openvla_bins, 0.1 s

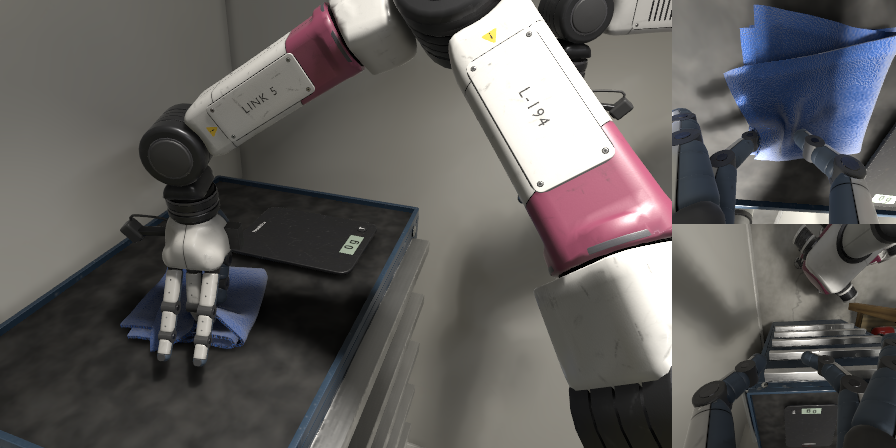R 308 -70 771, 0 88 48, -32 46 -83, 40, tips 0 -30 145, 23 102 129, 0 28 146, -23 102 129. L -164 106 684, 2 83 56, 17 -55 82, 22, tips 0 21 145, 23 -99 133, 0 -19 147, -23 -101 131. Camera 1425, 0 -88 -48

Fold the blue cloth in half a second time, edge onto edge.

128 128 128 128 128 128 82 128 128 128 128 128 128 128 128 128 128 128 128 128 130 125 128 128 128 59 128 129 128 128 128 128 128 127 128 128 128 128
